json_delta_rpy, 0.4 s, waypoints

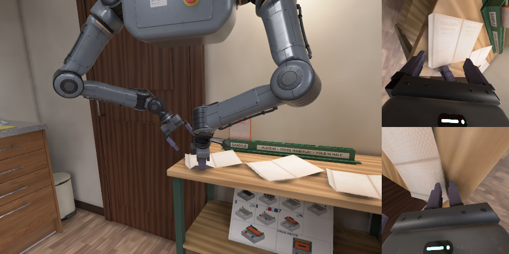R 132 -18 821, 43 14 -89, -85 -28 -45, 20. L 215 80 897, 16 -55 -82, 22 -79 58, 94. Base. Camera -692 -223 1164, 94 28 -21, 28 -96 -3

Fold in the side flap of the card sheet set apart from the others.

{"right": {"position": {"x": 11.5, "y": -4.4, "z": 43.3}, "rotation": {"roll": 0.6, "pitch": -1.3, "yaw": 2.1}, "grip": 0.70}, "left": {"position": {"x": 10.5, "y": 8.9, "z": 6.6}, "rotation": {"roll": 0.0, "pitch": 0.0, "yaw": 2.0}, "grip": 0.57}}
